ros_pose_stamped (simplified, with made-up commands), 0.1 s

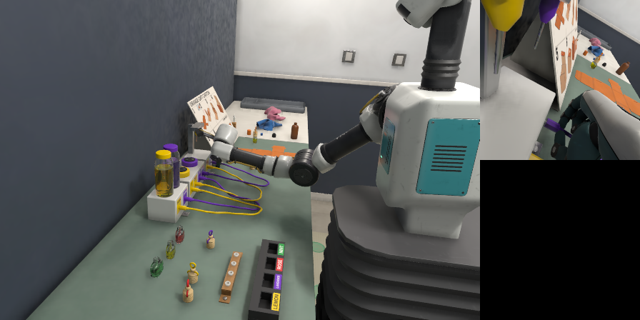R 574 -518 27, 20 -13 -97, -2 -99 13, 0, tips 17 37 106, 19 54 108, 7 45 63, -11 43 56, -22 42 51. Base. Camera 297 754 573, 14 -92 -37, -98 -17 5
pose: {position: {x: 0.5739, y: -0.5183, z: 0.0268}, orientation: {x: 0.993, y: -0.006, z: 0.099, w: 0.064}}
gripper: {position: 0.0000}
thumb: {thumb_x: 0.0169, thumb_y: 0.0373, thumb_z: 0.1057}
index: {index_x: 0.0189, index_y: 0.0539, index_z: 0.1075}
middle: {middle_x: 0.0067, middle_y: 0.0453, middle_z: 0.0626}
ring: {ring_x: -0.0105, ring_y: 0.0428, ring_z: 0.0561}
little: {little_x: -0.0220, little_y: 0.0421, little_z: 0.0510}
base: {forward: 0.0000, left: 0.0000, turn_left: 0.000}

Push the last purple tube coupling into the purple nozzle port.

pose: {position: {x: 0.5825, y: -0.5154, z: 0.0293}, orientation: {x: 0.993, y: -0.004, z: 0.101, w: 0.064}}
thumb: {thumb_x: 0.0190, thumb_y: 0.0514, thumb_z: 0.0976}
index: {index_x: 0.0219, index_y: 0.0398, index_z: 0.0984}
middle: {middle_x: 0.0066, middle_y: 0.0451, middle_z: 0.0634}
ring: {ring_x: -0.0108, ring_y: 0.0431, ring_z: 0.0560}
little: {little_x: -0.0214, little_y: 0.0417, little_z: 0.0514}
base: {forward: -0.0001, left: 0.0000, turn_left: 0.000}
